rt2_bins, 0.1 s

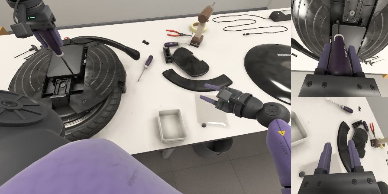R 435 40 172, 23 87 -43, 71 15 68, 30. L 234 477 299, 0 0 -100, -67 74 0, 32. Camera 92 44 570, 45 31 -84, 58 -82 0

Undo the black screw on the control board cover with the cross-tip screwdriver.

0 128 128 128 128 128 128 142 129 128 126 128 128 128 251
